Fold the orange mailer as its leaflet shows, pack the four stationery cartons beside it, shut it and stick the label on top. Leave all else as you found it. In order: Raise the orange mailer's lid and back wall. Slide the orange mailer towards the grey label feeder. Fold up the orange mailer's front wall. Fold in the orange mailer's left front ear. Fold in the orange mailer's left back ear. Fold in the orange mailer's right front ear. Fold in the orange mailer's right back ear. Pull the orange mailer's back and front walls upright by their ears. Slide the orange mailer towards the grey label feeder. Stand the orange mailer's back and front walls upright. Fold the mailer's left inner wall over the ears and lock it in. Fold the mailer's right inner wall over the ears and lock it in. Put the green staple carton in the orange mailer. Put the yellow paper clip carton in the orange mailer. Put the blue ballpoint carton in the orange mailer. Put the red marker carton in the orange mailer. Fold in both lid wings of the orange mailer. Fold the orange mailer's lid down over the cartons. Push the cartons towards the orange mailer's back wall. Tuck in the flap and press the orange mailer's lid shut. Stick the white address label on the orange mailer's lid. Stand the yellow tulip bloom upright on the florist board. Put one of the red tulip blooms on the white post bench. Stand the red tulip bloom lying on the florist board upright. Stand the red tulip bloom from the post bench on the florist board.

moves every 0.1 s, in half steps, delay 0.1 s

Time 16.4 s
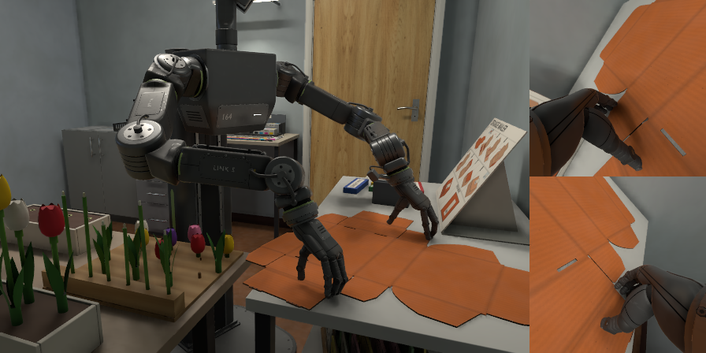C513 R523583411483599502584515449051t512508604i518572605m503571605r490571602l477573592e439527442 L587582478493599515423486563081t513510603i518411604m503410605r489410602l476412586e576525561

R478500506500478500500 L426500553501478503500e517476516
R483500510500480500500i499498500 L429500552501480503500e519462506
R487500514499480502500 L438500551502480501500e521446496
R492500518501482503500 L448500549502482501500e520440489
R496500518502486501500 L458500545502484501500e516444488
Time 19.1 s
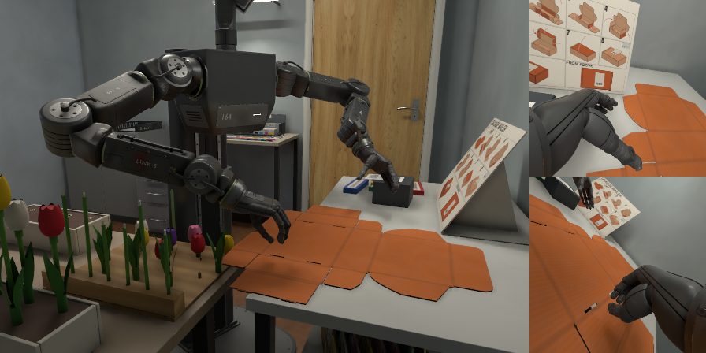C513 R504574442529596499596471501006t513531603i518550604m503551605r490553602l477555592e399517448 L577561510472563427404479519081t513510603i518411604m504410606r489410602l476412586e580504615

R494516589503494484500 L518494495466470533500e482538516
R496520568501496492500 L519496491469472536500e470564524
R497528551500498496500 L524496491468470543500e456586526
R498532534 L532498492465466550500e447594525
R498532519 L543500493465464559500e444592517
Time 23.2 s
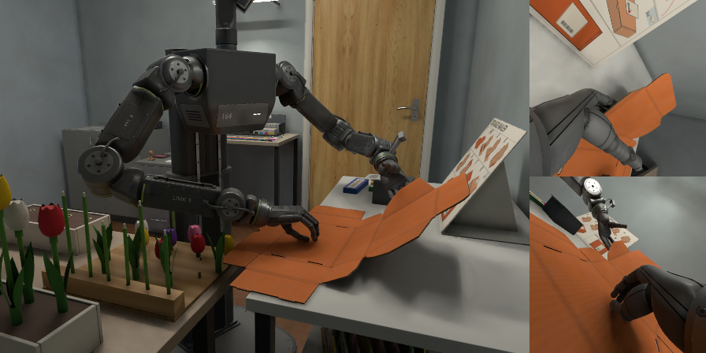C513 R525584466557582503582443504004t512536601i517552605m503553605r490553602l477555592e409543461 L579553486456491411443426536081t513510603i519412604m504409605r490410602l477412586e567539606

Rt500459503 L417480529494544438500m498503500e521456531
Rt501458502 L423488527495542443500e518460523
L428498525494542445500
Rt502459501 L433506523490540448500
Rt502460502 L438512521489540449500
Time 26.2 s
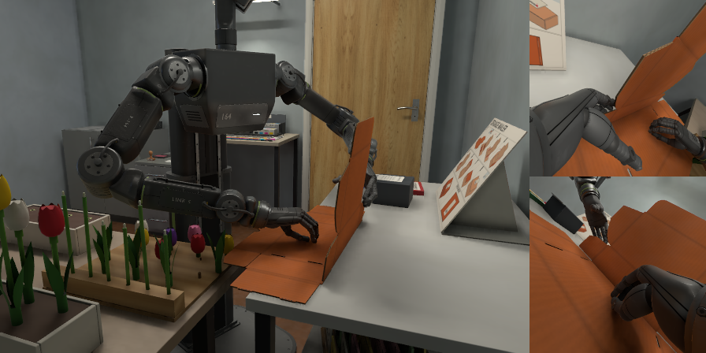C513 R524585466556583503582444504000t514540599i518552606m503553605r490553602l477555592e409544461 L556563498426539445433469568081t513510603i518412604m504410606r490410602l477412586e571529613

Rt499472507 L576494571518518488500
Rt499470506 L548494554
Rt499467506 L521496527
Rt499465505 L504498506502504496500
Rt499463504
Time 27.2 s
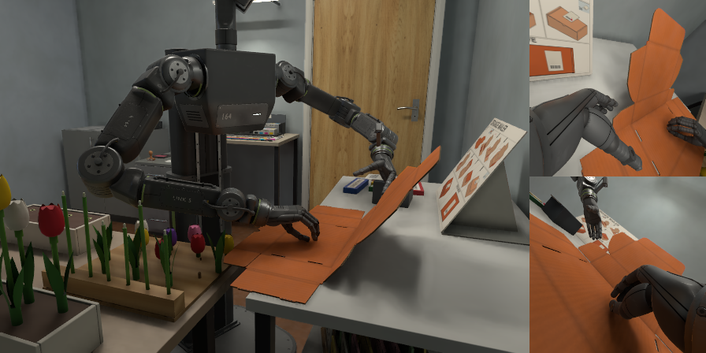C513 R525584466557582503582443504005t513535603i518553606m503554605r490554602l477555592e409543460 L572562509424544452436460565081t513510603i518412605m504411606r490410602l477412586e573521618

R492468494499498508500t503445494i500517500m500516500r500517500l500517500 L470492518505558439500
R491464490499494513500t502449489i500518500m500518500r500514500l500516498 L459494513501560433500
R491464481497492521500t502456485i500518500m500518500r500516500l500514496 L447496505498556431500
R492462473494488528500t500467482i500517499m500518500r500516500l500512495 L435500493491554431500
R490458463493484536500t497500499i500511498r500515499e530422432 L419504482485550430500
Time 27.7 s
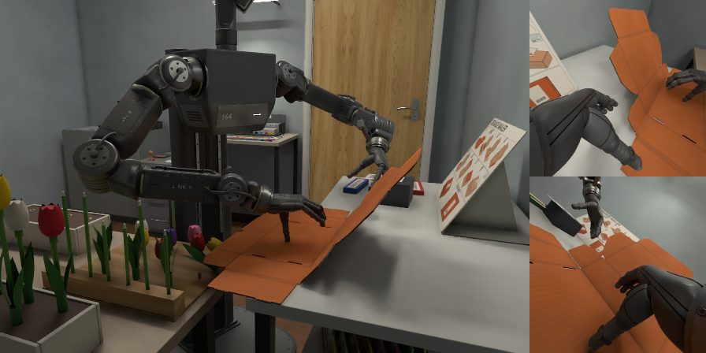C513 R524577465552585503585448506077t517484602i518575606m503574606r490573603l477576591e409538455 L567562513434572479451481585081t513510603i518412605m504411606r490410602l477412586e575519616

R488458458492480547500t494508503m500507499l499508496e540420434 L404508471479548429500
R488464449492476558500t496511505e554430443 L391512461473546427500
R487468450492474558500t497510505r500501500 L392512457470540434500
R490478467494480539500 L427506468477526457500
hold
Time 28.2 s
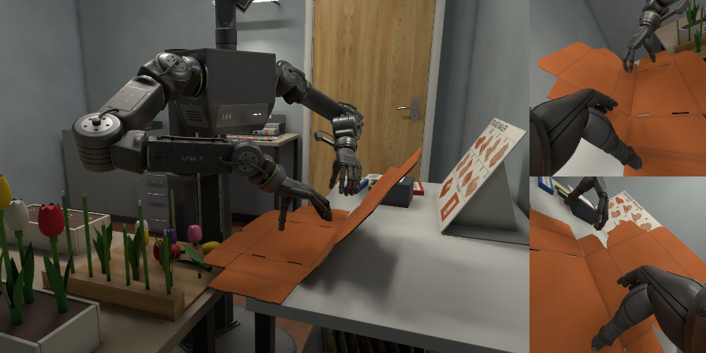C513 R521570455521598503596479520080t514486602i518586605m503590605r489590602l476587586e418523442 L549565507476596485484512598081t513510603i518412605m504411606r490410602l477412586e573528609

L490500498
hold
hold
hold
hold
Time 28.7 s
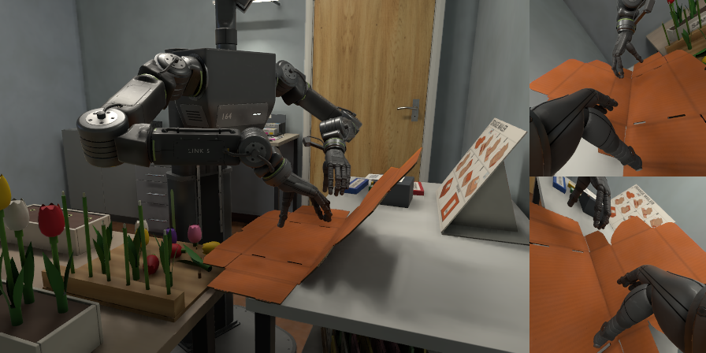C513 R520568452508600502596491527080t512489603i518586605m503590605r489590602l476588586e421521441 L542565504487597479494521598081t513510603i518412605m504411606r490410602l477412586e572531607

L500500500
hold
hold
L499502502
hold
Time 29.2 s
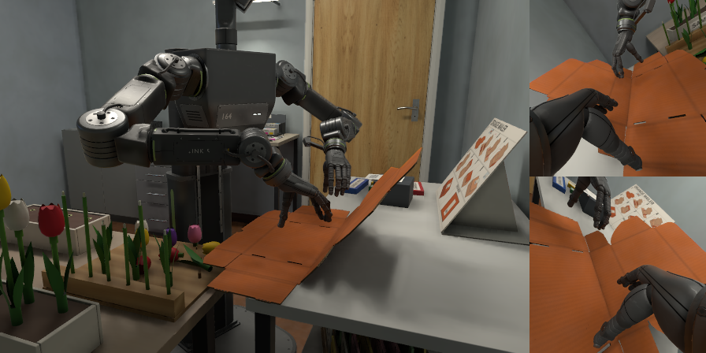C513 R520568452509600502596491527080t512489603i518586605m503590605r489590602l476588586e421521441 L543565504487597479494521598081t513510603i518412605m504411606r490410602l477412586e572532607

L499500502
hold
B499499502
B494497510
B485492525
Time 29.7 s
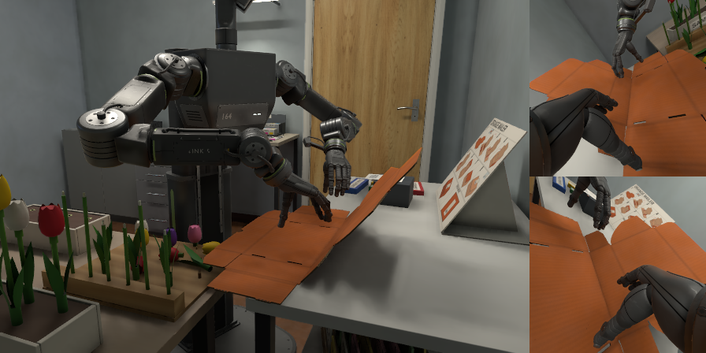C513 R520568452509600502596491527080t512489603i518586605m503590605r489590602l476588586e421521441 L543566504487597479494520598081t513510603i518412605m504411606r490410602l477412586e572532607

R495496502500500500500 B475487540
R492496503 B467482552
B462479561
B459477568
B458476570
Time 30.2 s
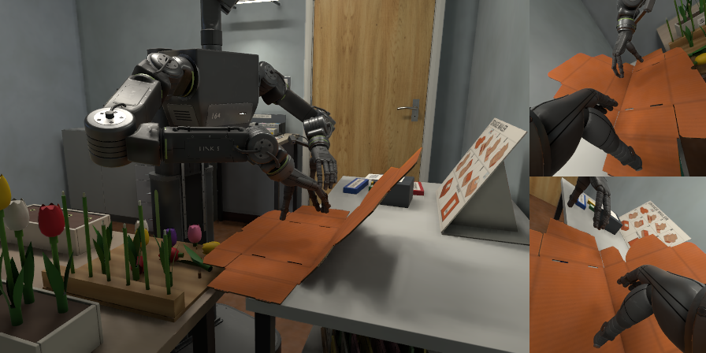C513 R521568467508600503590491542080t512489603i518586605m503590605r489590602l476588586e424521440 L534565523491597477478521595081t513510603i518412605m504411606r490410602l477412586e547531629

B459476568
B463478562
B468481554
B474486543
R502500501 B483491528
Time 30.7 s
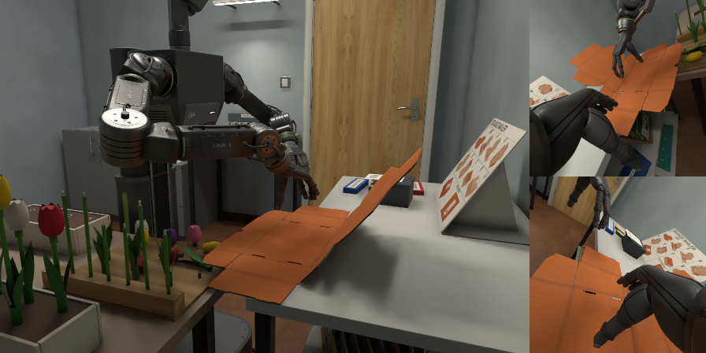C513 R517568489507600505577491563080t512489603i518586605m503590605r489590602l476588586e431521439 L517565546497597475456521587081t513510603i518412605m504411606r490410602l477412586e503532652

B492496513
L504502502500500500500
hold
hold
hold
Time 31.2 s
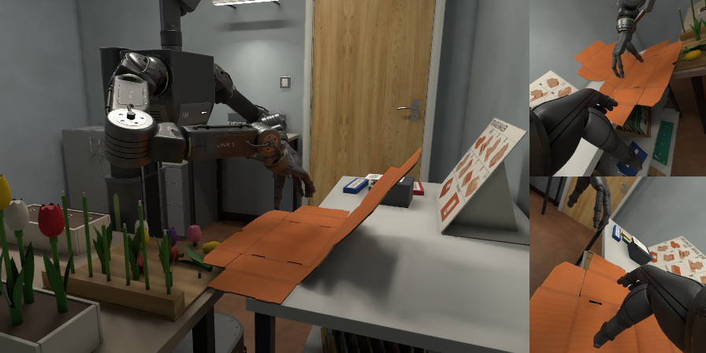C513 R517568494506600506574491567080t512489603i518586605m503590605r489590602l476588586e433521440 L513566551498597475451521585081t513510603i518412605m504411606r490410602l477412586e493532656

hold
hold
hold
R501502439497486503500
R500504380494472504500
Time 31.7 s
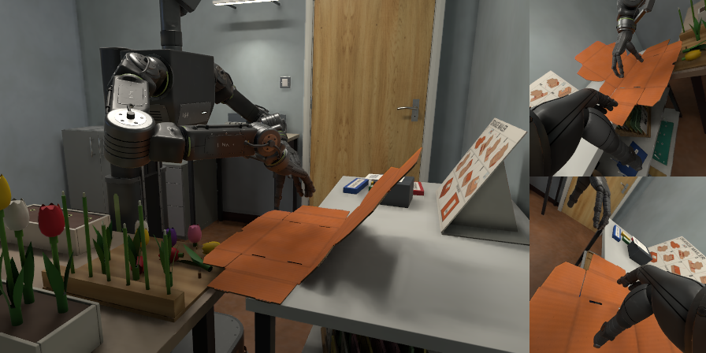C513 R516568494506600506574491567080t512489603i518586605m503590605r489590602l476588586e432521440 L513566551498597475451521585081t513510603i518412605m504411606r490410602l477412586e493532656

R501508345494464504500
R499512349497464503500
R499518373497468503500
R499522397495474502500
R500526426495482502500
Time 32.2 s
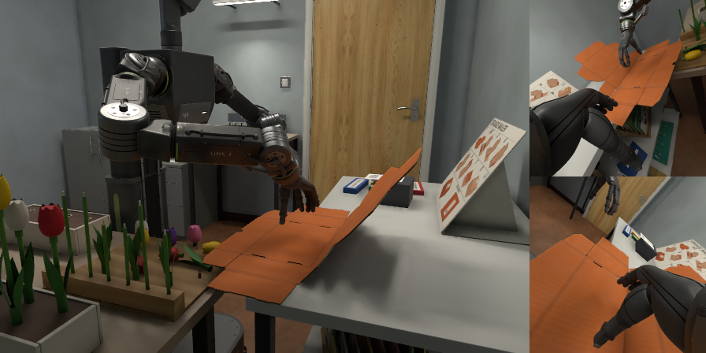C513 R516570466502600504557496582080t512489603i518586605m503590605r489590602l476588586e431518438 L513566551498597475451521585081t513510603i518412605m504411606r490410602l477412586e493532656

R498530449495488502500
R499542473
R498552490
R498550499
R499538502
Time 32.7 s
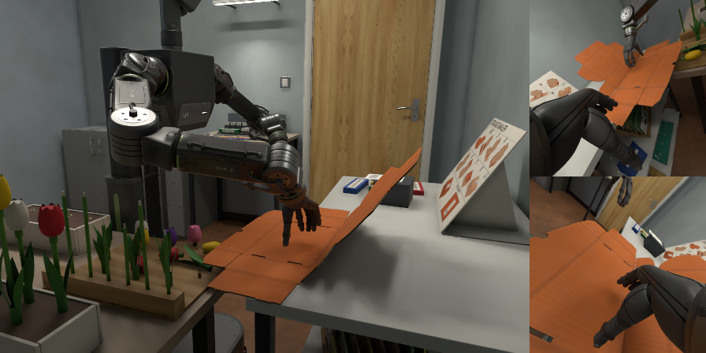C513 R516579454501600502549498587080t512489603i518586605m503590605r489590602l476588586e435521440 L513566551498597475451521585081t513510603i518412605m504411606r490410602l477412586e493532656

R497526501500500500500
R499516502
R508508506
R517504510
R527504518498498499500
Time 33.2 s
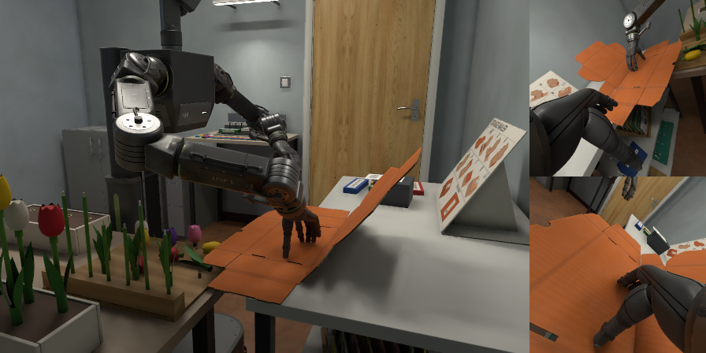C513 R517584455501600502549498587080t512489603i518586605m504589605r489590602l476588586e437523442 L513565551498597475451521585081t513510603i518412605m504411606r490410602l477412586e493531656

R532504527
R538504543499496502500t500502501m499501501
R545504557499496502500i500504499
R547504567499494502500t500503501i500505498e553504528
R545504572497494501500t500503501i500503499m500500501
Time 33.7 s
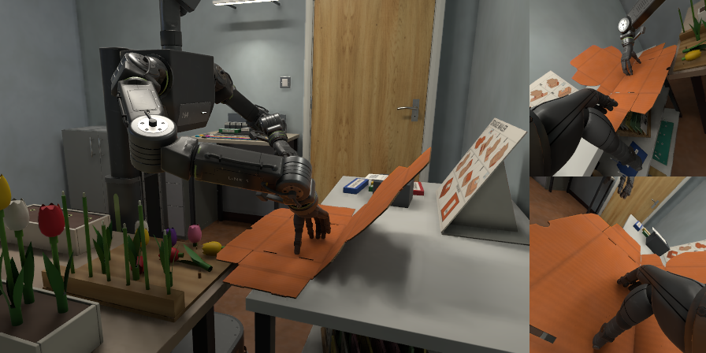C513 R524584461501600502547497588080t513488603i518586605m503590605r489590602l476588586e444525446 L513566551498597475451521585081t513510603i518412605m504411606r490410602l477412586e493532656

R537504564497494501500t500503501
R528504556
R518504543
R513504534499498502500t499502501
R507504523
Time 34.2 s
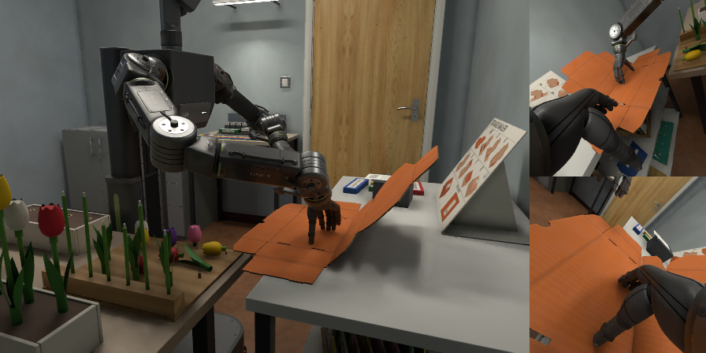C513 R532584473501600502544498590080t513489603i518590604m503589605r489590602l476588586e452526450 L513566551498597475451521585081t513510603i518412605m504411606r490410602l477412586e493532656

Rm501501501
hold
Rm501502500
Rm501502500
R497506503 L495502491500502496500
R497508503 L478512440493506475500
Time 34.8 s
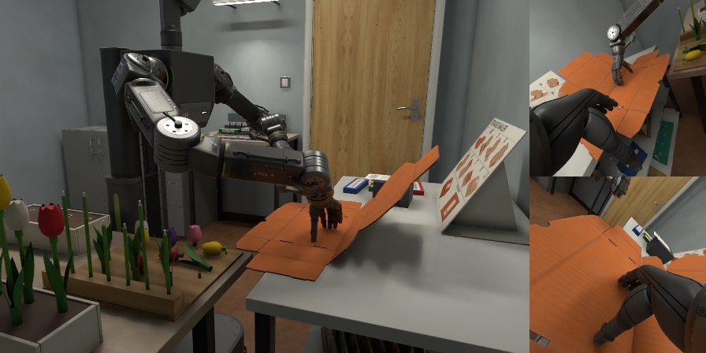C513 R533584476501600502544497590080t512490603i518589604m503589606r489590602l476588586e453526451 L513566551498597475451521585081t513510603i518412605m504411606r490410602l477412586e493532656

R497512501t500501500m501502500 L459524386489510451500
R499512502497496501500 L447534357485512439500
R500512500497492501500 L447536358484512436500
R500510500497492501500 L456540382485510441500
R500510500499492502500t499500500 L465542410485508445500
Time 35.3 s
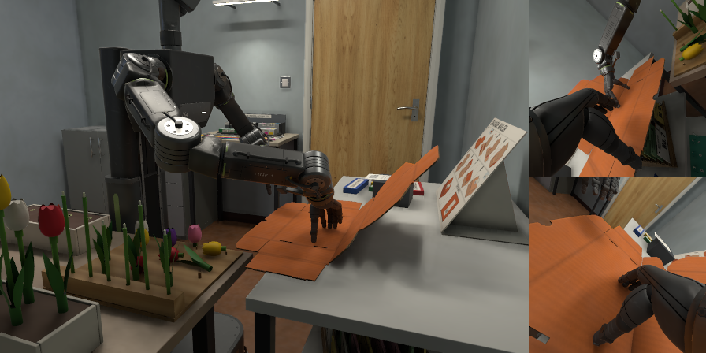C513 R534584476502600502542497591080t514490603i518589604m503590605r489590602l476588586e454526452 L506572526530589466469542585081t513510603i518412605m504411606r490410602l477412586e487551638

R499502502 L474548445484506452500
R497496501t497500500 L482552470484504456500
R492492503t496500500 L490552489487504464500
R483490504497502501500t496500500 L495552498491502472500e428520495
R468492503497506501500m500499500 L508544497e457512488
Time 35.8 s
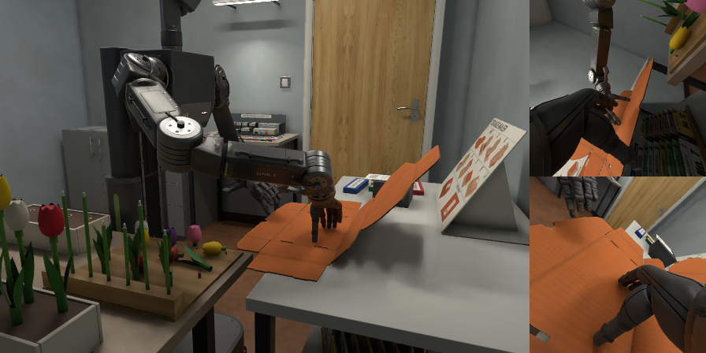C513 R533584476501600502539498592080t512490603i518589604m504591605r489590602l476588586e454526452 L503582516556570456489558580081t513510603i518412605m504411606r490410602l477412586e469562629

R458496506500510500500t501500500 L520536494
R465502504m499499500 L520522494
R481508503m499499500 L515510496
R495518502 L518500495
R499522502 L525494493
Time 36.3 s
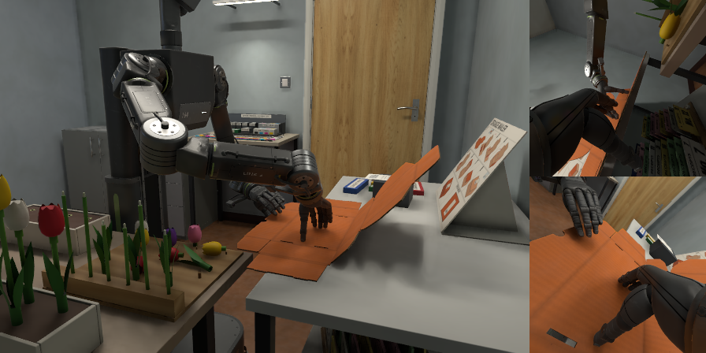C513 R527584477501600502544498590080t513490603i518589604m503590605r489590602l476588586e447526448 L506588514559567455492560580081t513510603i518412605m504411606r490410602l477412586e463564626

R499522502 L522484494
L513472495
R497520501 L507452499501500503500
L504434500
L511426496503500508500
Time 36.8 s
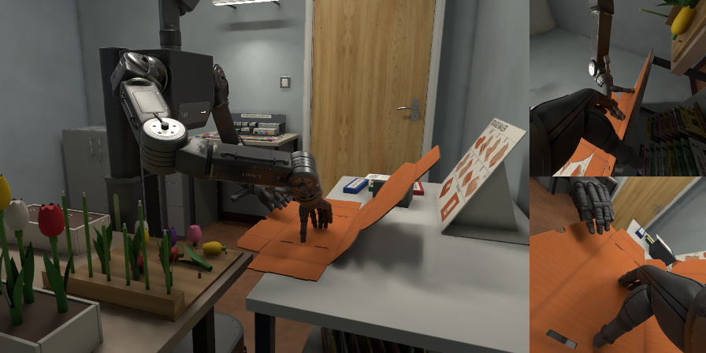C513 R528584477502600502544497590080t513488603i518589604m504589604r489590602l476588586e447527448 L509582514559567455492560580081t514512603i518412605m504411606r490410602l477412586e470563625

L521428492506500511500
Rt500502501 L535436485508500517500t496497501
Rm500501502 L547444482509502519500t495496501
Rt500503501 L558456477508502521500t494495501e591454472
L563466475508500521500t494494502e585452470
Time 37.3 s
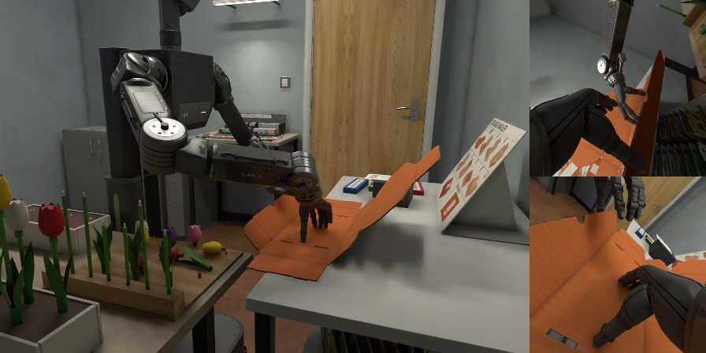C513 R528584477502600502544497590080t513489603i518589604m503589604r489590602l476588586e447527448 L514569512552574458486556582081t516514602i518412605m504411606r490410602l477412586e485557624

L562478477t494494502
L558490477503500508500t493493502
L555502480
L553512480t493491502
L552524481
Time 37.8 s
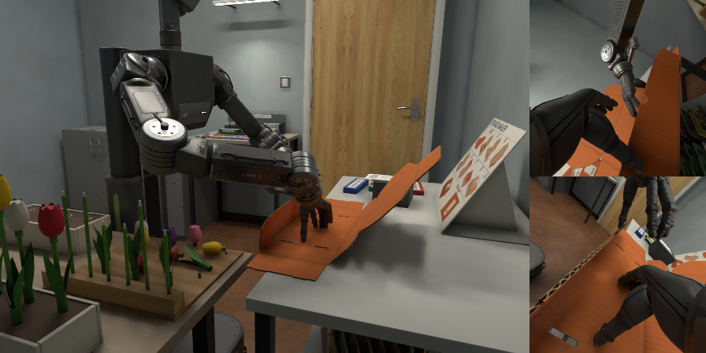C513 R528584477503600502544497590080t513490603i518589604m502590605r489590602l476588586e447527448 L526565507544580461481551584081t513513602i518412605m504411606r490410602l477412586e498549618

Rm502499501 L549532482t495492502
L536526487
Rm503499501
Rm503499502 L497498503t496494501
L478486510502500501500
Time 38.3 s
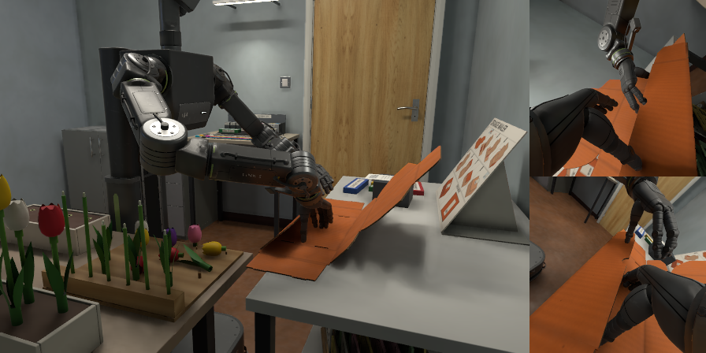C513 R528584477503600502544497590080t513490603i518589604m502590605r489590602l476588586e447527448 L535569504544581461481551584081t512510603i518412605m504411606r490410602l477412586e501548614

Rm503499502 L453478518503502503500t496495501
Rt500502500 L431478527502502505500
Rm503499501 L418492532503500508500t498497501
L418506532503500508500t500498501
Rt500503501 L442510523t501499500
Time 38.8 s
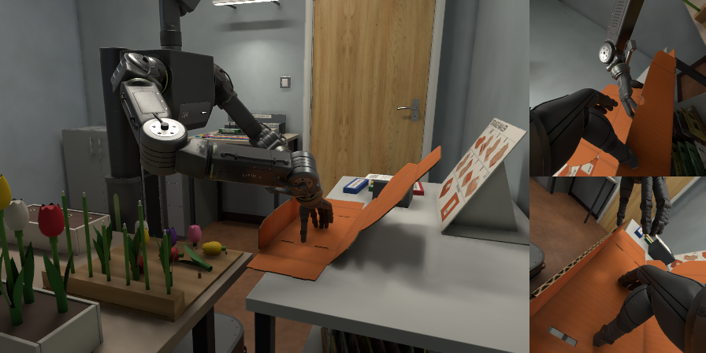C513 R528584477503600503544496590080t513489603i518589604m503590605r489590602l476588586e447527448 L522566508541583462479549585081t509507604i518412605m504411606r490410602l477412586e498549619

Rt500504501m503498501 L468508512t503503499e490506513
Lt503505499
Rt500505501
hold
Rt499506501
Rt499505500 Lt501500500
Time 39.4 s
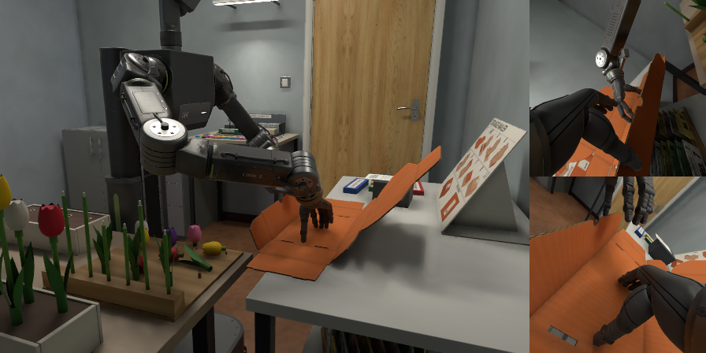C513 R528584477502600502545497590080t513490603i518589604m503591605r489590602l476588586e447527448 L516567511540584463479548585081t512510603i518412605m504411606r490410602l477412586e495551621

Rt499504500m503497501
hold
Rt499504501m503496502
hold
Rm504495502
hold
R495522502498498504500
hold
Rt498505501
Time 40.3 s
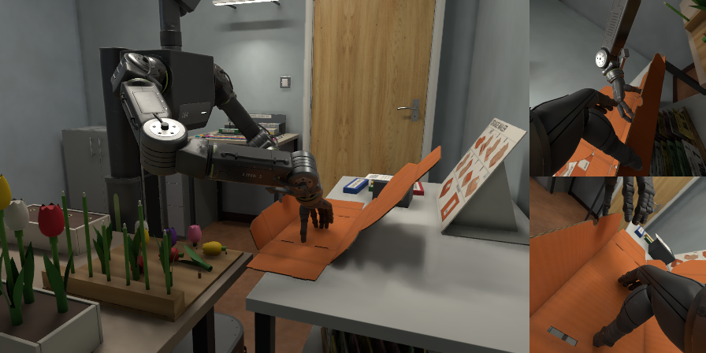C513 R528584477502600502545497589080t513489602i518589604m503590605r489590602l476588586e447527448 L516567511540584463478548585081t513510603i518412605m504411606r490410602l477412586e495551621

Rm503495502
hold
hold
Rm503494502
hold
hold
hold
hold
Rt497505501m503493502
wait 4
Rm503493502
hold
hold
hold
Rm503492502
hold
hold
hold
L501504527503504508500
Rt496505500 L507508553506508516500
L519512572507506523500
Rm503492503 L532514577508500526500
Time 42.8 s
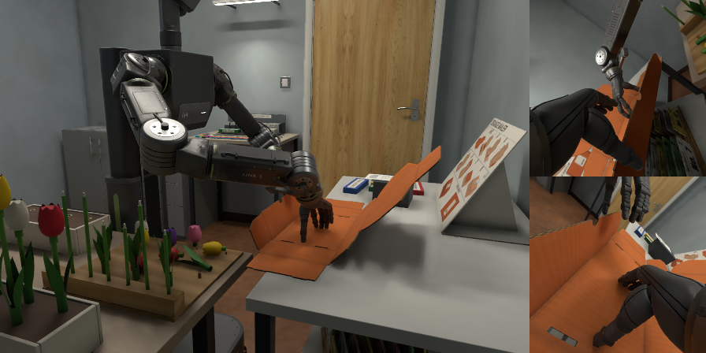C513 R528584477502600502545497589080t513489602i518589604m503590605r489590602l476588586e447527448 L517568515536586463478546586081t513510603i518412605m504411606r490410602l477412586e497549626

Rt496506501m503491503 L545520581509490528500
L558526576510480531500
L583524541513476530500
L602518497516478529500
L610506459516478522500e560472419
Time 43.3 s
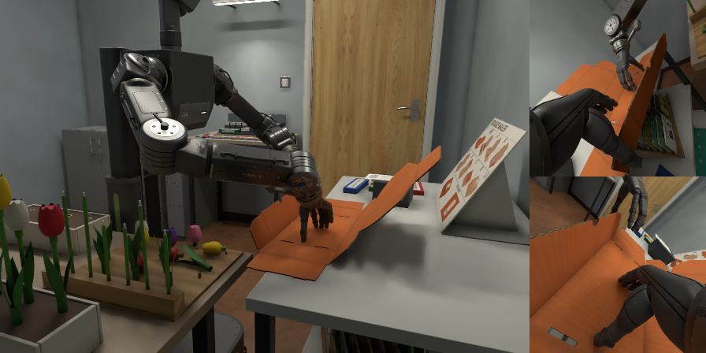C513 R528584477503600503545497589080t512489602i518589604m503590605r489590602l476588586e447527448 L527572531519594472463533587081t513510603i518412605m504411606r490410602l477412586e500540637

L602498438516476518500e555478400
L576490426517472512500e540488389
L547488418516468509500e524498382
L514488414512462507500e509506381
Rt497505501m503491502 L489492416510458507500
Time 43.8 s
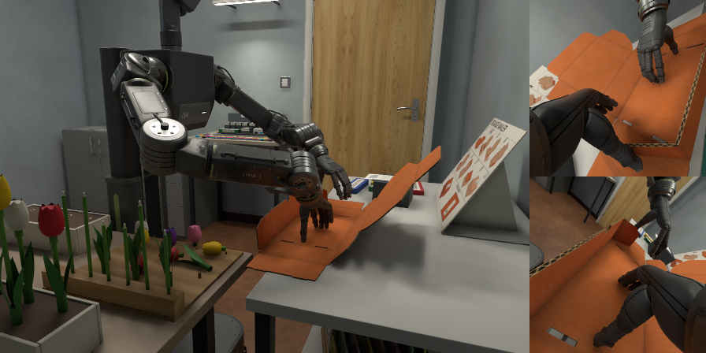C513 R528584477503600503545497589080t513489602i518589604m503590605r489590602l476588586e447527448 L547572517508599488440515579081t513512603i518412605m504411606r490410602l477412586e511536617

L463498431508456506500t500498501
L446504448505456502500e482512422
L438510468502462501500e485508450
L439514484500470500500e492502468
L457512494500480500500e500496485
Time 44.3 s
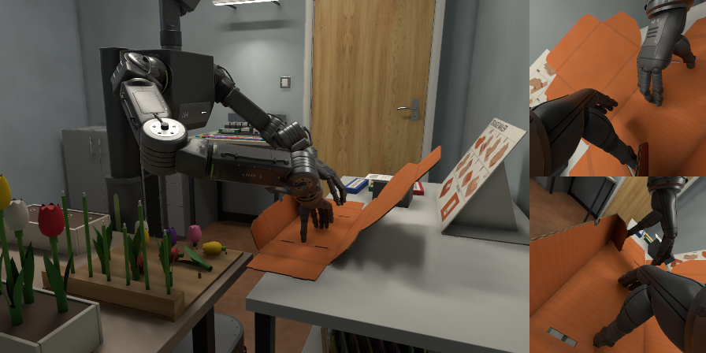C513 R528584477502600503545497589080t513489602i518589604m503590605r489590602l476588586e447527448 L538573505507600495419509557081t511510603i518412605m504411606r490410602l477412586e509538597

Rm502491501 L479506497t502500500e508488491
L506490496e520472494
L527474494t502501500e529458493
L539458495501502503500e537444496
L539452500503504503500t501502500e539436500
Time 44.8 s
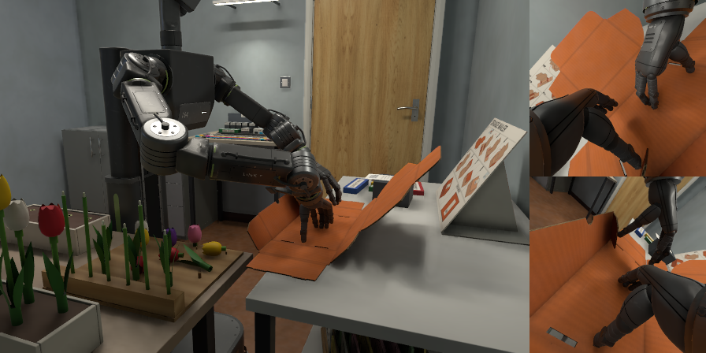C513 R528584477502600502545497589080t513489602i518589604m503590604r489590602l476588586e447527448 L536571504507600495415509552081t513509604i518412605m504411606r490410602l477412586e511534595

Rm503491503 L540446509507510510500e543424506
L542448523510516513500t500501500e539426520
L556464566509534510500e535442570
L570484609504550506500e520470618
Rm503490502 L581496630501556503500e509480633
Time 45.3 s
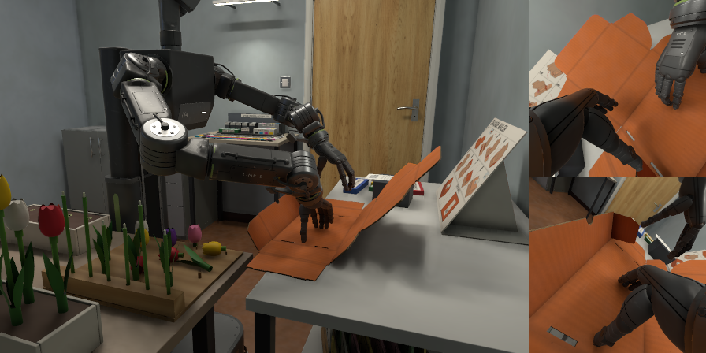C513 R528584477502600502545497589080t513489603i518589604m503590605r489590602l476588586e447527448 L546562511501600500423500564081t513511603i518412605m504411606r490410602l477412586e520519599

L590504623499554502500e499484611
L622516591496548498500
L649528559491542496500
L643542528490532493500
L613556506488524493500
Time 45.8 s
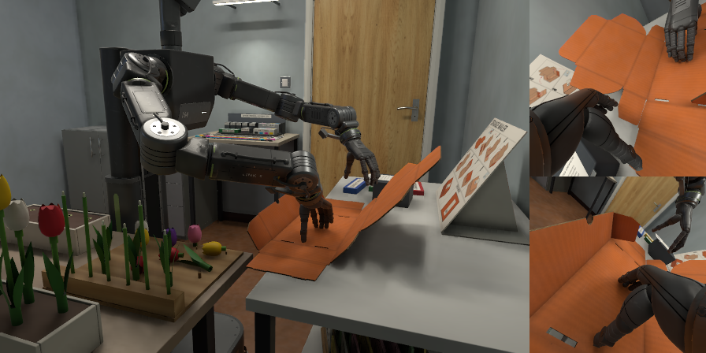C513 R528584477502600502545497589080t512489602i518589604m503590605r489590602l476588586e447527448 L568564531500600498451501587081t513510603i518412605m504411606r490410602l477412586e521516617

L558570482492516494500
L509578469
L457564479501500498500
L420540502506496501500
L394510521e492508597
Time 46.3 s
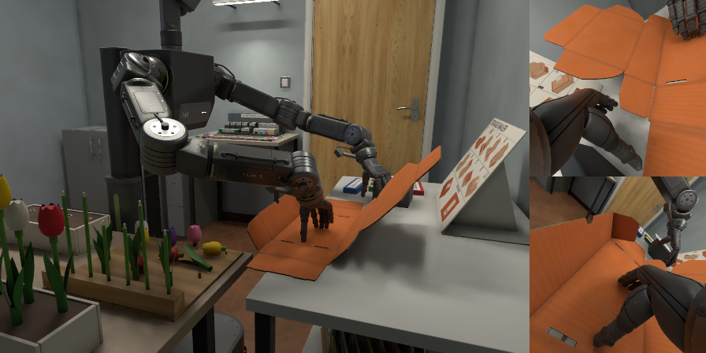C513 R528584477502600502545497589080t513489602i518589604m504590605r489590602l476588586e447527448 L578578529503600493460507591081t513510603i518412605m504411606r490410602l477412586e519522605

Rm502490503 L383488527504502502500e491498601
L387474509504508502500e494490574
L399464482504514502500
L418462442501518503500i502499500
Rm501491502 L435472410501522503500
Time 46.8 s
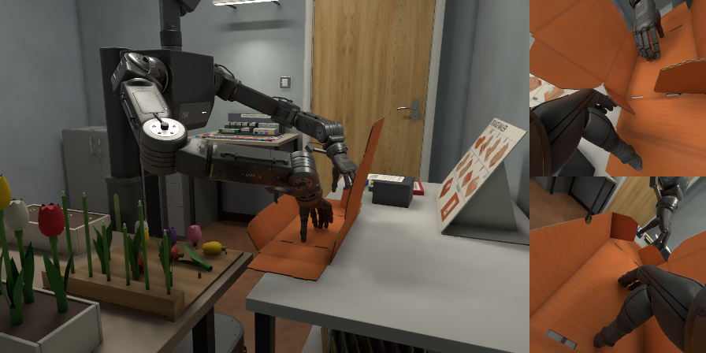C513 R528584477503600503545496589080t512489602i518589604m504589605r489590602l476588586e447527448 L558574532503600495462506592081t513510603i517412605m504411606r490410602l477412586e518522622

L465488391499526502500
Rm500492502 L494502390500526500500
R496522500 L515516406500524500500i501498499
Rt498505501 L524524430500520500500i499499500m500499499
L521520457500514500500
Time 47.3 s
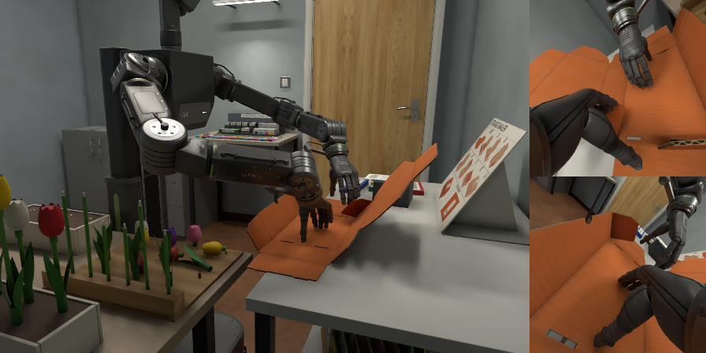C513 R528584477502600503544496590080t512489602i518589604m504589605r489590602l476588586e447527448 L551573509501600495481505598081t513510603i519411604m503411606r489411602l477412586e519522604

L511508481i499500500
L494486504
L479466517r500498500
Rm500493502 L468450523
L462444522
